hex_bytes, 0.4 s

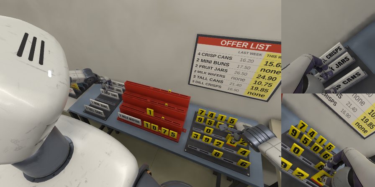R 391 651 362, 2 100 3, 44 -4 90, 2, tips 15 38 124, 23 56 126, 6 55 126, -10 40 61, -21 40 56. L -292 684 816, 1 100 4, -45 4 -89, 26, tips 15 -27 124, 24 -68 125, 6 -68 125, -10 -40 66, -21 -39 60. Base. Camera 1571, -5 67 74, 100 8 0

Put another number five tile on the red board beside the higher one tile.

C0980D6F1800800800FFF8008008008008008008008008007FA8067F17F98097EA800800800800800800BA1800800800800800800800800800800800800800800800800800800
